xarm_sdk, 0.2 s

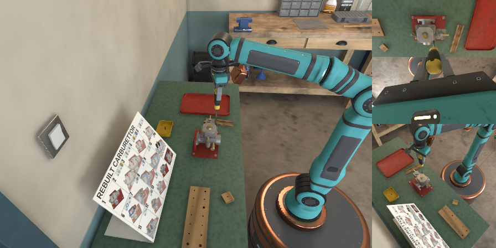R 574 32 288, 0 -1 -100, 49 -87 1, 31. Camera 338 846 871, 33 -67 -66, -91 -41 -4
arm.set_servo_cartesian([573.9, 31.9, 287.8, 179.7, 0.4, 29.6])
arm.set_gripper_position(239)

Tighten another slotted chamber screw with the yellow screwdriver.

arm.set_servo_cartesian([574.0, 31.6, 290.8, 179.8, 0.4, 49.9])
arm.set_gripper_position(168)
